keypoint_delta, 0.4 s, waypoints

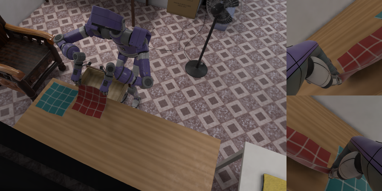R -483 1251 860, -1 100 -4, -38 -4 -92, 0, tips 15 43 125, 16 53 126, 6 45 63, -10 43 56. L -276 1252 773, -1 100 -3, 40 3 91, 0, tips 17 -38 125, 18 -52 126, 6 -45 63, -10 -44 55. Base. Camera 2184, 1 86 52, 100 -1 0

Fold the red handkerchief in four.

R498500493501501507498501499t501517494i503483494m500499501r500500500 L497500493502500502502500502t499483494i501514494m500500500r500501500 B500500500
